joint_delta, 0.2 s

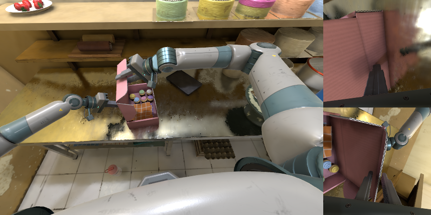R joints 82 33 -88 118 55 -37 110, 602 89 272, 35 78 -52, 1 56 83, 26. L joints 50 51 -70 103 -88 38 -140, 610 131 67, 25 -74 -62, 1 64 -76, 0. Torso joints 767. Base. Head -12 54. Camera 127 -13 662, 57 -12 -81, -20 -98 0

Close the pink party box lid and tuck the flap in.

R518525500512532506483500 L500500500500500500500501 B500500500
